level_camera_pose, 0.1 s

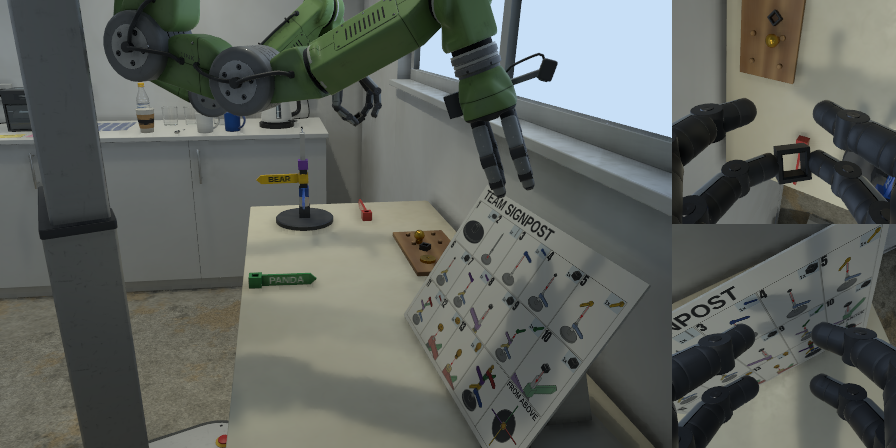R 239 190 699, 36 93 -11, -29 0 -96, 33, tips 19 -25 147, 18 25 147, -18 24 147, -18 -25 146. L 62 195 1288, 36 93 8, -91 37 -20, 33, tips 18 25 146, 18 -25 146, -18 -10 143, -18 23 148. Base. Camera 538, 0 34 94, 100 0 0
R560548425536593489471500404033t500500500i500500500m500500500r500500500 L516549572536593508409537480033t500500500i500500500m500500500r500500500 B500500500

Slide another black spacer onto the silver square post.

R560548425536593489471500404034 Lt500500501m500510496r500489497 B491496547
